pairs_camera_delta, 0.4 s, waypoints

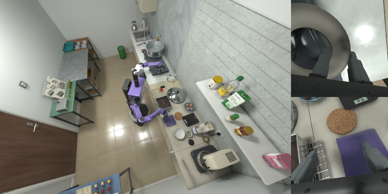R 349 251 1465, 71 28 64, 13 85 -51, 94. L 265 -491 1921, 3 51 86, -24 84 -49, 38. Base. Camera 1553, -4 -50 -87

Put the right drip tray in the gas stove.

R: position x=+0 y=+0 z=+0 | L: position x=+20 y=-96 z=+56 rotation rx=+0.6 ry=-0.1 rz=+0.2 grip=-36 | base forward=+0 left=+0 turn_left=-0.1
